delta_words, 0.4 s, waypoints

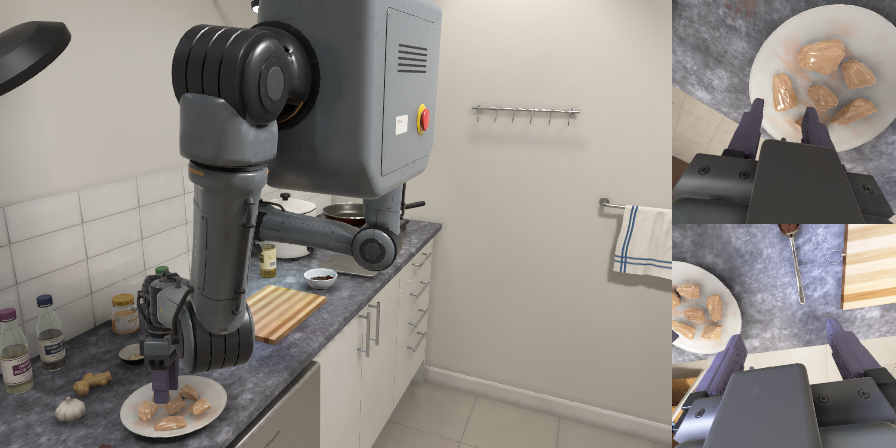R -255 515 1171, -3 100 1, 40 0 92, 94. L -337 623 926, -1 99 -11, 3 11 99, 45. Base. Camera 708, 0 28 96, 100 -1 0

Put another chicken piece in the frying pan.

R right 0 tipleft 1 L right 7 down 47 near 7 ccw 19 tipleft 1 B500501500
